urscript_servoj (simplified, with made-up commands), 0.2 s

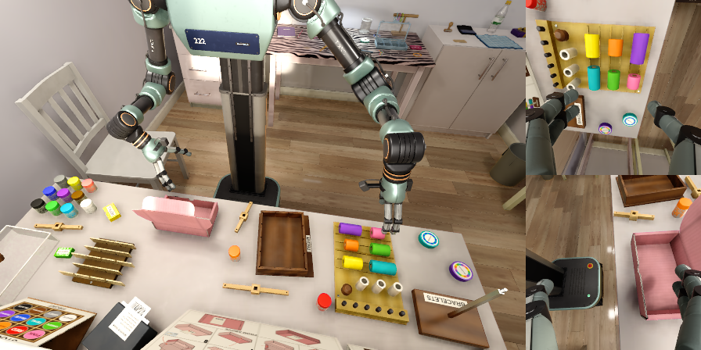R joints -12 12 111 52 -93 9, 351 -137 137, 0 64 -77, 100 -1 0, 126, tips 0 -85 139, 12 84 140, -12 84 141. L joints 9 48 89 37 -94 -1, 470 540 202, 8 18 -98, -100 0 -9, 90, tips 0 54 146, 12 -53 147, -12 -53 147. Torso joints 805. Base. Camera 929 256 817, -66 -10 -74, -16 99 1
right: servoj([-0.2169, 0.2112, 1.9368, 0.9050, -1.6252, 0.1531])
right: rq_move(0)
right: set_thumb([0.000, -0.085, 0.139])
right: set_index([0.012, 0.084, 0.140])
right: set_middle([-0.012, 0.084, 0.141])
left: servoj([0.1596, 0.8302, 1.5591, 0.6523, -1.6327, -0.0208])
left: rq_move(73)
left: set_thumb([0.000, 0.054, 0.146])
left: set_index([0.012, -0.053, 0.147])
left: set_middle([-0.012, -0.053, 0.147])
set_torso([0.805])
set_base([0.000, 0.000, 0.0000])

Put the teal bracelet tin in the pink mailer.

right: servoj([-0.2172, 0.2082, 1.9391, 0.9007, -1.6270, 0.1535])
left: servoj([0.1585, 0.8323, 1.5569, 0.6557, -1.6295, -0.0216])
left: rq_move(72)
set_base([-0.013, 0.058, -0.0002])
